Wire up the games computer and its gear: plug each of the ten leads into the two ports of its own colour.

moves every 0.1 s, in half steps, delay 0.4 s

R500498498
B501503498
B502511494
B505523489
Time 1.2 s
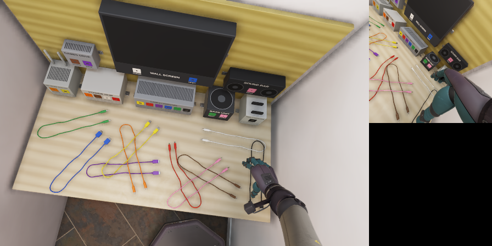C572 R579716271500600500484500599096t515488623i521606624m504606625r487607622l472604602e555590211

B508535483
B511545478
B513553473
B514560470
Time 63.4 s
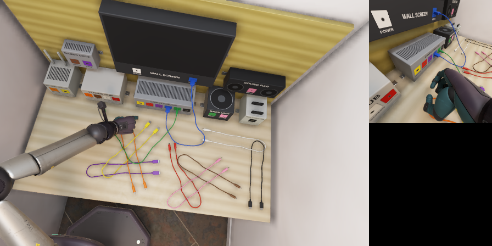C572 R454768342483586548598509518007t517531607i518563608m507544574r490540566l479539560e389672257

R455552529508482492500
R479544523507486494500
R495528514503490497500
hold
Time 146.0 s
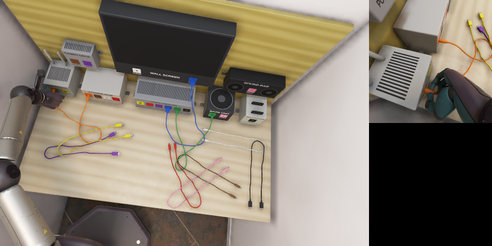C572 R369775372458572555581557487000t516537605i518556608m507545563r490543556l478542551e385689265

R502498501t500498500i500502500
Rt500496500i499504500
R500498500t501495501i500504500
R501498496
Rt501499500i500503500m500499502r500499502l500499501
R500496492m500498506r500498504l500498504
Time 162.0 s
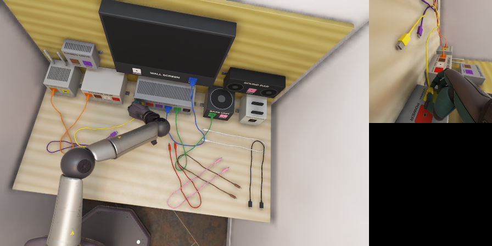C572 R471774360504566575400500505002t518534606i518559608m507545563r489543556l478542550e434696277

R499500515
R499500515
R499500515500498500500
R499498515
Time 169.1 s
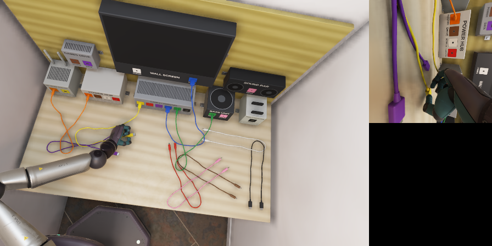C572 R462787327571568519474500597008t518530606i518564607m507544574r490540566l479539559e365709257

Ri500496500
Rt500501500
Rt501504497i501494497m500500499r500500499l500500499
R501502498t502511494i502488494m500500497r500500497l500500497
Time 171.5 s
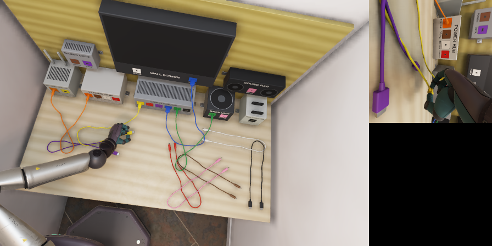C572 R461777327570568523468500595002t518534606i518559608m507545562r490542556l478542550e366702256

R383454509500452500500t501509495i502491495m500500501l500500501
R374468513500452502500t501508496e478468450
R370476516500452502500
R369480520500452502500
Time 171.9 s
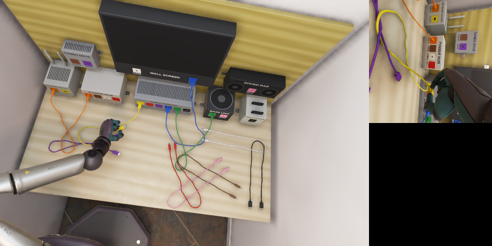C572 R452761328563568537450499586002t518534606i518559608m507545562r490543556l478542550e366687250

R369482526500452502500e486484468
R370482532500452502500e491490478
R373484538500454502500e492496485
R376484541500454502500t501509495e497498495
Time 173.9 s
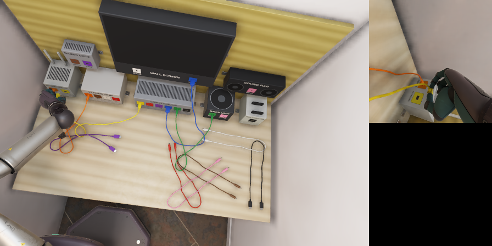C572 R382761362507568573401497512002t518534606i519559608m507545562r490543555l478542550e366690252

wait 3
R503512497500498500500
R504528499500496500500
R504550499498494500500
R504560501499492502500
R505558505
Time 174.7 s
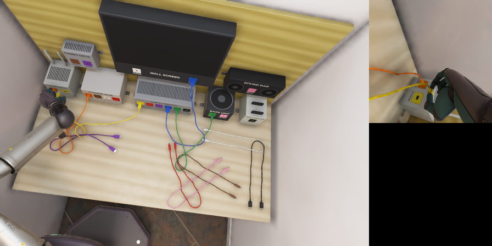C572 R382761362507568573401497512003t518534606i518559608m507545562r490543555l478542550e366691252

R506548509499494502500
R504530516
R504518518
R505506519
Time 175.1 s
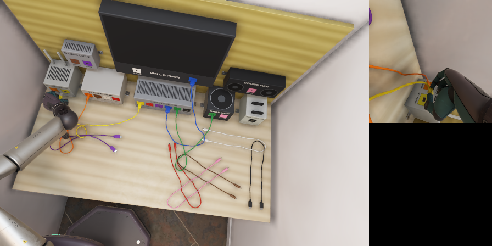C572 R382769362504569573400497509002t518534606i518559608m507545562r490543555l478542550e367694255

R505502519
R506500515e506514509
hold
hold
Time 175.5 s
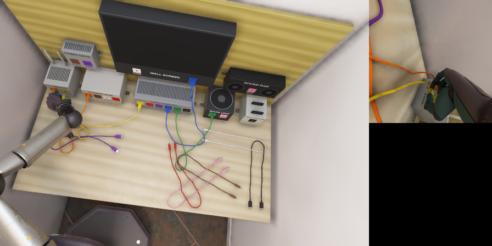C572 R382774365502569572400496507003t518534606i518559608m507545562r490543555l478542550e370699259

hold
hold
hold
hold
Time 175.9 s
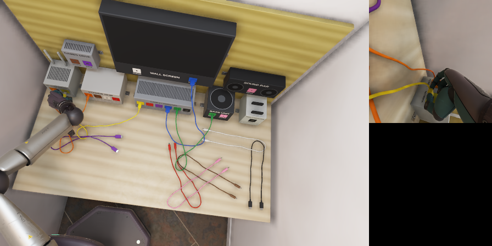C572 R383775367502569572400496507003t518534606i518559608m507545562r490543555l478542550e371701261

hold
R500496500502500500500
R501496504502502500500
R500496508
R503498512
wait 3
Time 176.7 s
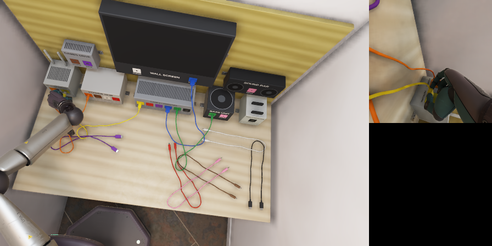C572 R383774368503569573400496507003t518534606i518559608m507545562r490543555l478542550e371701261

Rt502511495i502490495m500500501r500500501
Rt502512494i503489494
Rt502514492i503487492
R502498500t501513493i501488493
Rt501510495i498490495
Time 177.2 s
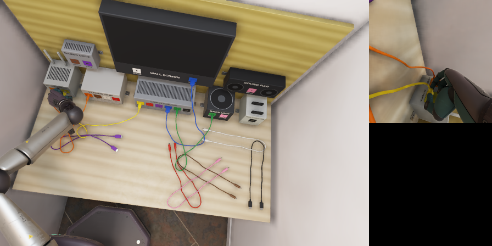C572 R383774369503569573400496508003t518534606i518559608m507545562r490543555l478542550e372701261

Rt501512494i498489493
Rt502511494i502490494
Rt501509496i502492496
hold
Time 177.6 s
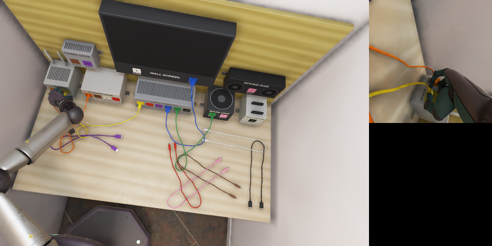C572 R383774369503569573400496508002t518534606i522558608m507545563r490543556l478542550e372701261

hold
R502498501i501492495
R503498503500502498500
R503498505500504498500
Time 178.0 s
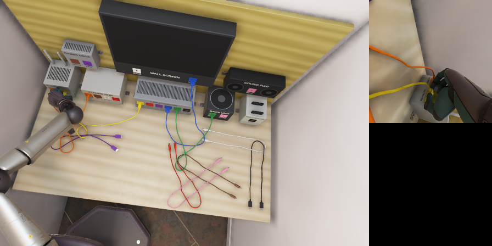C572 R383774369503569573400496508002t518534606i518559608m507545563r490543556l478542550e372701261

R504496507
R504496509498504500500t501510495i502490495
R504496509498504500500t501512494i502488494
R505496511498504500500t501514492i502487492
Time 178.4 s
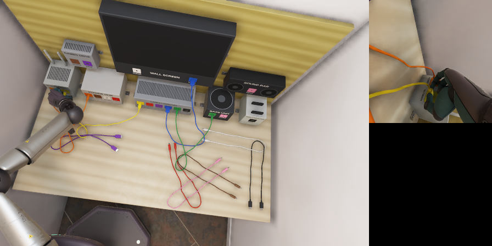C572 R383774369503569573400496508002t518534606i518559608m507545563r490543556l478542550e372701261

R505498511t502516491i503485491
R507496511500504500500t502517490i504484490
R507496511500504498500t502518489i504483489
R507496511500506498500
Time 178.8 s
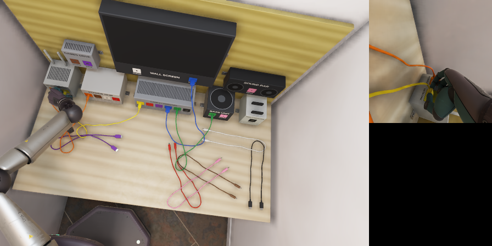C572 R383774370505569572401497510002t518534606i518559608m507545563r490543556l478542550e372702261

R507496513
R507496513498504500500
hold
hold
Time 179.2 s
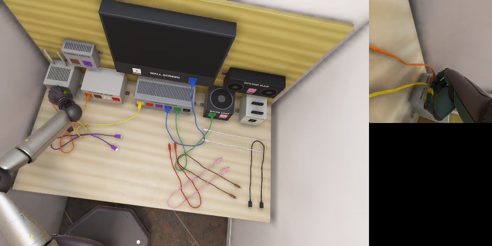C572 R383774371506570571401497511002t519534606i518559608m507545563r490543556l478542550e373702262

R507496511
hold
hold
R506496507t500510496i502491496
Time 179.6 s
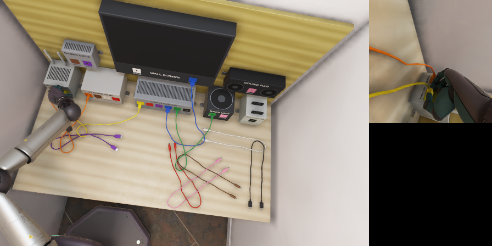C572 R383774372507571570401498513003t520534606i518559607m507545563r490543556l478542550e373702262

R503496503t499500500i500499500
R502498501t500497501i500502500
R502498500t499496500i499503500
R501498498
Rt500499499
R499498494
R499496494t500501500i500501500m500499503r500499502l500499501
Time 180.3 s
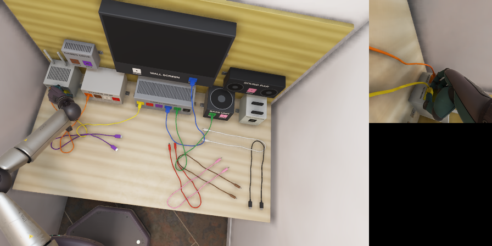C572 R383774372508571570401498513004t520533606i519560607m507545563r490543556l478542550e373702262

R499484488t499500501m500499507r500498506l501498505
R499472480i500501500m500498507r500499504l500498504
R498460464t499499500m499499507r500497504l501498506
R500454447500502502500t499499500r500498504e470458460
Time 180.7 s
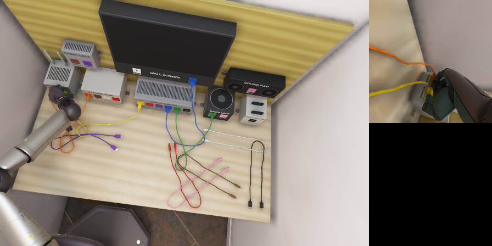C572 R383774372508571570401498514008t520530605i518562607m507545563r490543556l478542550e372702262

R510450428499510504500i500501500m500501503r500499505l501499504e463448447
R528444417496522509500l500500502e466438440
R547448428493532514500
R563456446492540518500m500500501
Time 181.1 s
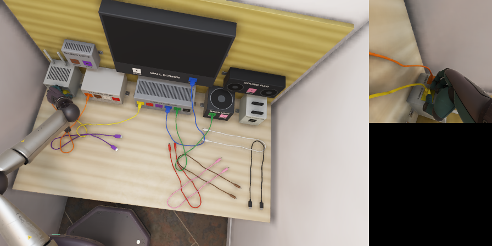C572 R383771370508571570401498514007t519530606i518563607m507543571r490541561l478540555e371699260

R576464466492546520500
R580470475493548522500
R583470479495548522500e509466488
R583470479497548521500
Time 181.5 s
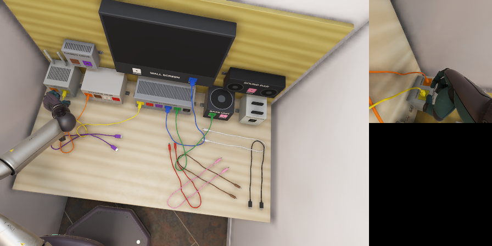C572 R386763358511572569403494522009t518530606i518564607m507544573r490540566l479539559e366689251

R584470480499548523500
R583470479499548523500
R586470480502548524500
R585470478503546524500e513474493
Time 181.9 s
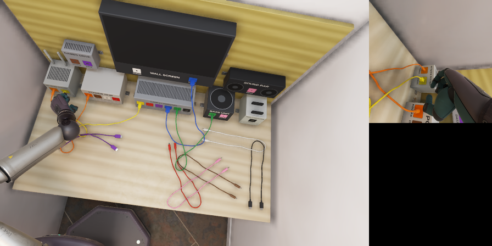C572 R398758353519576562413484546009t518530606i518564607m506543574r490540566l479539559e367682248

R585470478505546523500e511480493
R587470478507546521500
R587468478509548521500
R589470477511548520500
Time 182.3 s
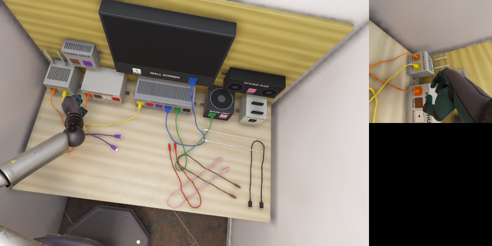C572 R412753350525580555431475567009t518530606i518564607m506543574r490540566l479539559e370676246

R589470477513548520500
R589470477515546519500e502496500
R587470478514548517500e498502499
R583472479514548517500e493506497
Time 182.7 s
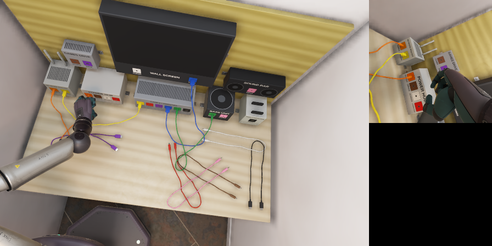C572 R425749347528581551454465581009t518530606i518564607m506543574r490540566l479539559e372673245

R573478479512550516500
R563482479509550514500
R549488480505550511500
R535496482499550513500
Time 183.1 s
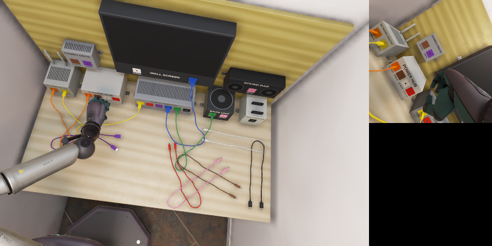C572 R440744343532581549480455587009t518530606i518564607m506543574r490540566l479539559e373671245

R521502485495550514500
R509506486493550514500
R503508487491550514500
R499510488491550516500
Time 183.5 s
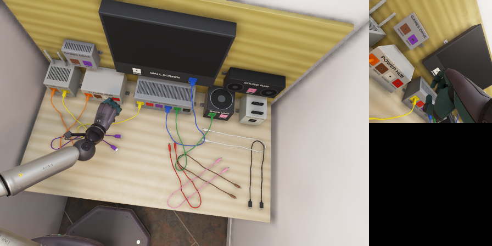C572 R450741340538581544509450586009t518530606i518564607m506543574r490540566l479539559e371672244

R499512488491550516500
R499512486492550518500
R499512486494550518500
R499512486494548520500
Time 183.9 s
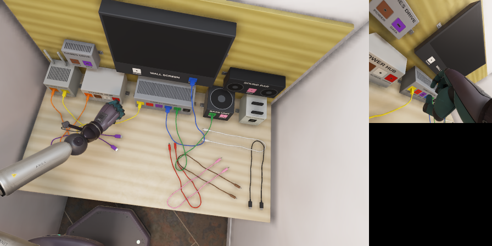C572 R453742337542586530536454581009t518530606i518564607m506543574r490540566l479539559e369671241

R499512486496548519500
R501512487498548519500
R501512485501550520500
R501514485501550520500
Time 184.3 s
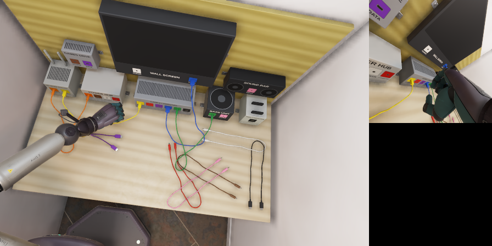C572 R453745335540591515561462570009t518530606i518564607m506543574r490540566l479539559e370671241

R503512485503550520500e519508528
R503512485505548519500
R503512485506548517500
R501512485506548517500
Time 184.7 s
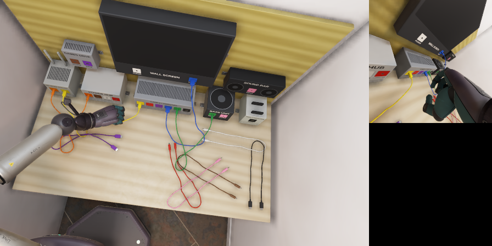C572 R452747333532595504581470551009t518530606i518564607m506543574r490540566l479539559e371673244

R501512485508550517500
R500512484510550518500
R500512484512550516500
R500512484512548516500
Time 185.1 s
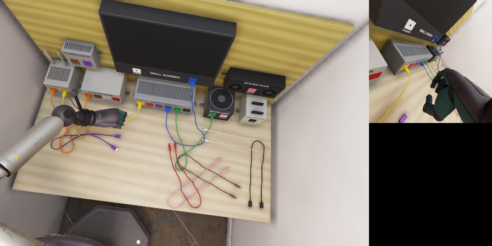C572 R452749331522598499594479526009t518530606i518564607m506543574r490540566l479539559e374674248

R500512484511548514500
R502512483513548513500
R500512482515550513500
R500512482515550511500
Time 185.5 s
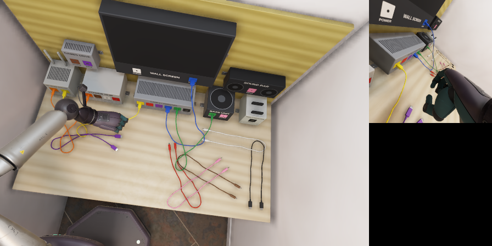C572 R451751328513599499599487499009t518530606i518564607m506543574r490540566l479539559e376677252

R500512482515550511500
R500512482516548509500
R500512482516550509500
R498512482518548506500
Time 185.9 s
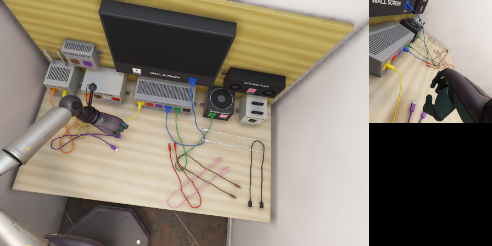C572 R451754326506600504596496471009t518530606i518564607m506543574r490540566l479539559e378678255

R498512482518550506500
R498514484517548504500
R498512484517550502500
R496514482517550502500
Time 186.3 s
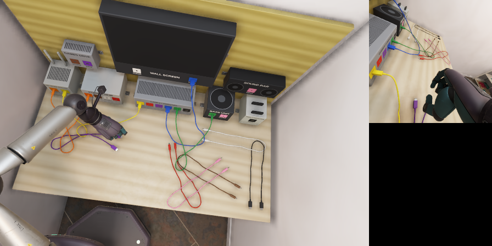C572 R450756324503599512584504446009t518530606i518564607m506543574r490540566l479539559e380680257

R494516485516550500500
R491522486514550497500
R482534494507550494500
R472546502498550492500t499498500i499501500
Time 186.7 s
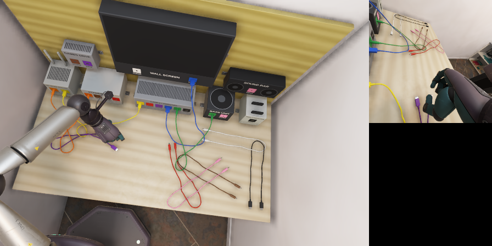C572 R450758322505598521567512426009t518530606i518564607m506543574r490540566l479539559e380681258

R460562511488548493500
R453572519482546494500i500501500
R451574520478542495500
R457570518479538497500
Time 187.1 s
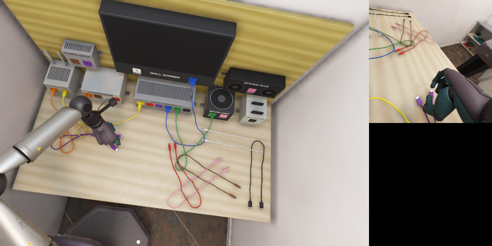C572 R448761320513596526544518412009t518530606i518564607m506543574r490540566l479539559e380684260

R466556514481528498500
R476540510487520499500
R485522506492512500500
hold
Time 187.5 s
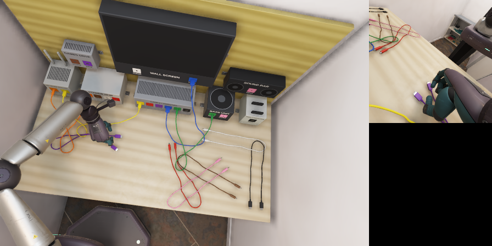C572 R442772322522597514520509402011t517528606i518565608m506544574r490540566l479539559e383696267

hold
hold
hold
hold
